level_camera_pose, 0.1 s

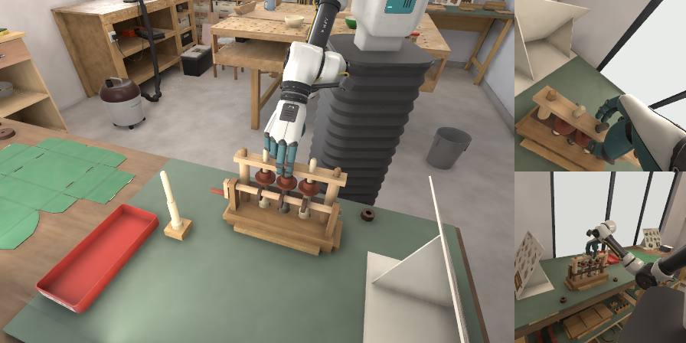R 76 392 495, 0 100 0, -34 0 -94, 40, tips 15 19 124, 24 74 125, 6 74 126, -10 40 66, -21 39 60. Base. Camera 607, 0 65 76, 100 -1 0
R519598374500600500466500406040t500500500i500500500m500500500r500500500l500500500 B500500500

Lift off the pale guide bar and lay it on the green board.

R519598373500600500466500406025t501509499i499495499m500494499r500500499l500500499
